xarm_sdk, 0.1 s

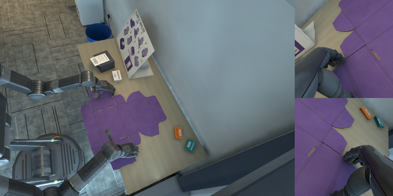R 562 -199 800, -10 -1 -100, 99 9 -10, 87, tips 15 -4 125, 21 98 125, 4 97 125, -12 98 122, -28 99 105. L 526 197 799, -10 0 -100, -99 -9 10, 86, tips 15 4 125, 21 -97 125, 4 -97 125, -12 -98 122, -28 -96 107. Base. Camera 460 -434 1862, 27 44 -86, 94 -30 14
right.set_servo_cartesian([561.9, -199.2, 799.5, -174.3, -0.2, 95.3])
right.set_gripper_position(766)
right.move_thumb(15.1, -3.9, 124.6)
right.move_index(20.8, 98.1, 125.5)
right.move_middle(4.2, 97.2, 125.2)
right.move_ring(-12.4, 98.1, 121.6)
right.move_little(-28.2, 98.5, 105.4)
left.set_servo_cartesian([525.9, 196.7, 799.5, 174.4, 0.4, -85.0])
left.set_gripper_position(762)
left.move_thumb(15.2, 3.9, 124.6)
left.move_index(20.9, -97.5, 125.3)
left.move_middle(4.4, -96.9, 125.4)
left.move_ring(-12.4, -97.9, 121.5)
left.move_little(-27.7, -96.2, 106.5)
base.move(0.0, 0.0, 0.0)

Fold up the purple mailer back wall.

right.set_servo_cartesian([557.6, -187.5, 829.0, -174.2, -0.2, 95.8])
right.set_gripper_position(679)
right.move_thumb(15.1, 5.1, 124.6)
right.move_index(21.5, 99.1, 125.6)
right.move_middle(4.2, 92.1, 125.1)
right.move_ring(-12.4, 93.3, 121.7)
right.move_little(-27.2, 91.5, 108.4)
left.set_servo_cartesian([535.0, 195.9, 831.3, 174.9, -0.4, -87.0])
left.set_gripper_position(634)
left.move_thumb(15.2, -7.1, 124.6)
left.move_index(20.9, -97.3, 125.0)
left.move_middle(4.4, -84.8, 125.4)
left.move_ring(-12.4, -85.9, 121.5)
left.move_little(-27.7, -85.2, 109.5)
